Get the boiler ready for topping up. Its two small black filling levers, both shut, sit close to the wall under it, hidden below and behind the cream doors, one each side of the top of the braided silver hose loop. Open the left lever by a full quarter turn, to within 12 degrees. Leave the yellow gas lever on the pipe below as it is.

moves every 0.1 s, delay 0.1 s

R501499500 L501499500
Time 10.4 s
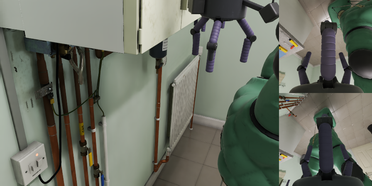C526 R561551495500600500543500590102e644462490 L538543377500600500543500590102e616468339

R501500500 L501500500
R501504500e500505500 L501504500e500505500
R501510499e500511500 L501510500e500511500
R501517499e500519500 L501517499e500519500
R501523499e500525500 L501523499e500525500
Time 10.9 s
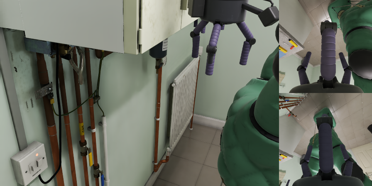C526 R561553495500600500543500590102e644463490 L538546378500600500543500590102e616469340

R501529500e499528500 L501529500e500528501
R501533500e498529500 L501533500e500528502
R501533500e498529500 L501532500e500528502
R501531500e499528500 L501530500e500527501
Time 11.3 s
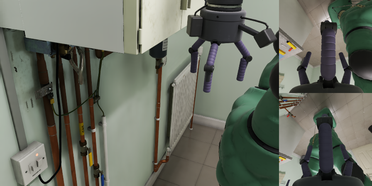C526 R561563494500600500543500590102e643471490 L538555378500600500543500590102e616477340

R501527500e500528500 L501527499e500528500
R501527500e500529500 L501528499e500529500
R501528500e500530500 L501529499e500530500
R501529499e500531500 L501530500e500531500
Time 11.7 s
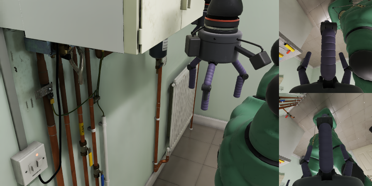C526 R561572495500600500543500590102e643480490 L538565377500600500543500590102e616486340

R501529500e500531500 L501529500e500531500
R500529500e500530500 L501529500e500530500
R501527500e500530500 L501527500e500530500
R501527500e500529500 L501527500e500529500
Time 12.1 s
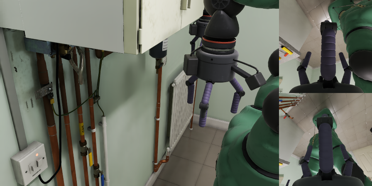C526 R561582495500600500543500590102e643490490 L539574377500600500543500590102e616496340

R501526499e500528500 L501526500e500529500
R501526499e500528500 L501526500e500528500
R501527499e500528500 L501527500e500527500
R501527500e500528500 L501527500e500527500
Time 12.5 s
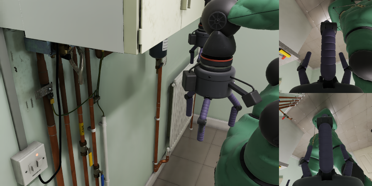C526 R561591494500600500543500590102e643499490 L539583378500600500543500590102e616505340

R501526500e500527500 L501526499e500527500
R500526500e500528500 L500526499e500528500
R500525500e501529500 L500525500e500529499
R501523500e502529500 L501523500e500530498
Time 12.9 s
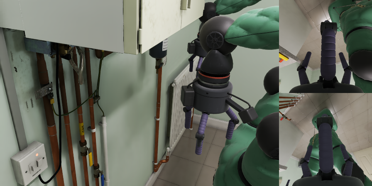C526 R561599494500600500543500590102e643507490 L538591377500600500543500590102e616514340

R501517500e502524500 L501517500e501526498
R501511500e502516500 L501511500e501518498
hold
hold
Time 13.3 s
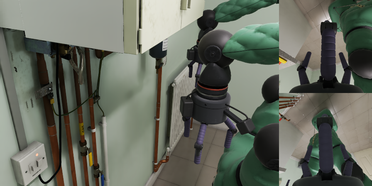C526 R561605495500600500543500590102e644515490 L539598377500600500543500590102e616522339

hold
hold
L493505511506496504490
L486510522511492507480
L479512530515489510500
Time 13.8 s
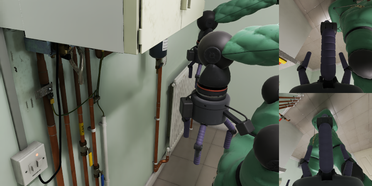C526 R561606495500600500543500590102e644516490 L538598378499600501543499590102e616523340

L475512532517488512470
L473510531518487514500
L471508529518487515476
L470504526518487515500
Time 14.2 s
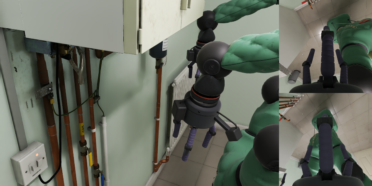C526 R561606495500600500543500590102e644516490 L531603388487598517532488594072e616522342

L468502524517488516488e504503510
L467499520516488517500e506505510
L466497516515488518487
L465495510514488518500
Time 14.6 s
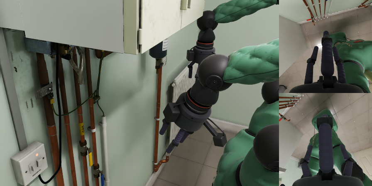C526 R561606495500600500543500590102e644516490 L521604396468590531522475594053e616523344

L464493504513487519488
L463493495510485519500
L463492488508484519488e503505515
L463491482506483520500e502506515
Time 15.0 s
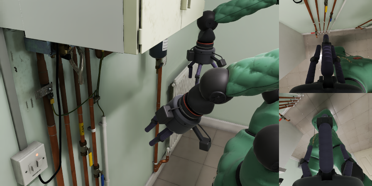C526 R561606495500600500543500590102e644516490 L511603399450578537516466593033e617523348

L464489479505483520487e501508514
L465488476504483520500e498505513
L466486474504483520500e495504513
L467484472503483520500e492502512
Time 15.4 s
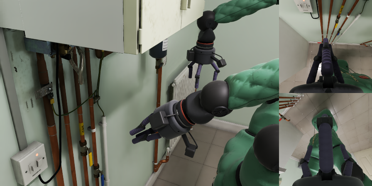C526 R561606495500600500543500590102e644516490 L497600393427561531506461592013e617525352

L468482472504484521500
R501499499 L468477476505487522500
L469473482506490523500
L471469490507494524500
